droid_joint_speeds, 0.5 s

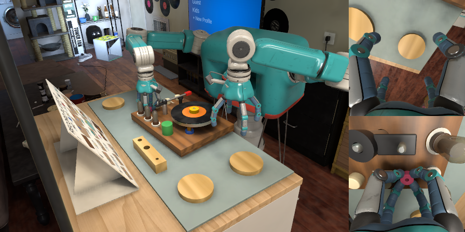R joints 99 49 -75 95 -80 90 -63, 494 -141 58, 1 0 -100, 64 -77 0, 17, tips 0 -15 122, 15 0 123, 0 15 123, -15 0 123. L joints 101 69 -66 94 -73 104 -73, 489 283 168, 1 -1 -100, -54 -84 0, 110, tips 0 62 123, 62 0 123, 0 -62 123, -61 0 123. Torso joints 273. Base. Camera 1059 710 584, -55 -68 -49, -75 65 -6

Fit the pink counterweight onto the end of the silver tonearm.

[0.09, -0.01, 0.05, -0.05, 0.08, 0.10, -0.01, 0.98, 0.000, 0.000, 0.000, 0.000, 0.000, 0.000, 0.000, 0.000, 0.000, 0.000, 0.000, 0.000, 0.00, 0.00, 0.00, 0.00, 0.00, 0.00, 0.00, 0.13, 0.000, 0.000, 0.000, 0.000, 0.000, 0.000, 0.000, 0.000, 0.000, 0.000, 0.000, 0.000, 0.000, 0.000, 0.000, 0.000]
